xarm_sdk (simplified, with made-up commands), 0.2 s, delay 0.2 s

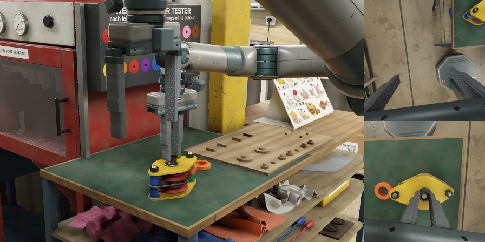R 593 101 101, 0 0 -100, 24 97 0, 23. L 409 419 282, 0 0 -100, 0 -100 0, 128. Base. Camera -68 985 474, 56 -79 -25, -81 -58 2
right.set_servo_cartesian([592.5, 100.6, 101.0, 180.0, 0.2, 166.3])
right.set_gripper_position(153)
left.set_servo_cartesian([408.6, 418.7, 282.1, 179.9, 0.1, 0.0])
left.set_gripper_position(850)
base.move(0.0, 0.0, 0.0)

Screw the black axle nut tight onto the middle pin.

right.set_servo_cartesian([591.4, 100.9, 100.9, 179.5, 0.1, 107.8])
right.set_gripper_position(94)
left.set_servo_cartesian([408.5, 418.5, 282.2, 180.0, 0.0, 0.0])
base.move(0.0, -0.2, 0.0)
